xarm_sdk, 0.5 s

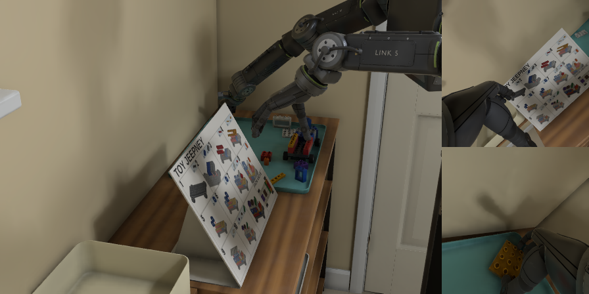R 496 -625 792, 12 2 -99, 23 -97 1, 36, tips 13 6 96, 13 72 98, 6 37 55, -8 35 49, -18 35 44. L 482 260 1118, 0 0 -100, -91 42 0, 81, tips 13 10 103, 18 -89 104, 3 -90 105, -11 -90 102, -24 -88 86. Base. Camera 721 1302 1570, -10 -91 -41, -99 11 -1
right.set_servo_cartesian([495.8, -624.6, 791.6, 179.6, -7.2, 13.5])
right.set_gripper_position(376)
right.move_thumb(13.4, 6.2, 96.2)
right.move_index(13.0, 71.6, 97.5)
right.move_middle(5.7, 37.3, 54.7)
right.move_ring(-8.4, 35.4, 48.9)
right.move_little(-18.4, 34.6, 44.2)
left.set_servo_cartesian([482.2, 259.5, 1118.5, -180.0, 0.0, -115.1])
left.set_gripper_position(850)
left.move_thumb(12.7, 10.4, 103.3)
left.move_index(17.7, -89.0, 104.2)
left.move_middle(3.3, -89.6, 105.2)
left.move_ring(-10.5, -90.1, 102.1)
left.move_little(-23.6, -87.9, 85.7)
base.move(0.0, 0.0, 0.0)

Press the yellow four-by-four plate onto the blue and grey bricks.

right.set_servo_cartesian([496.0, -624.3, 800.2, 179.9, -7.2, 13.5])
right.set_gripper_position(214)
right.move_thumb(12.4, 13.2, 95.9)
right.move_index(13.0, 67.0, 97.3)
right.move_middle(5.7, 37.3, 52.9)
right.move_ring(-8.4, 36.1, 47.2)
right.move_little(-18.5, 35.6, 42.5)
left.set_servo_cartesian([483.3, 257.8, 1118.5, -180.0, 0.0, -115.1])
base.move(0.0, -0.1, 0.0)
